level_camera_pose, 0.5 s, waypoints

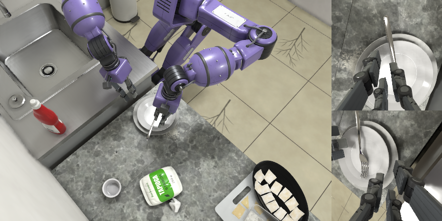R -116 927 539, 35 92 -18, -81 40 42, 12. L 1 960 445, -21 97 -13, -94 -17 28, 12. Camera 1044, 2 90 44, 100 -3 0
R471732385535592482419540542012 L500740361479597487406483528012

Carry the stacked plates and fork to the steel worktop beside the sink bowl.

R471732385535592482418539542012 L522742362435575514429434524012
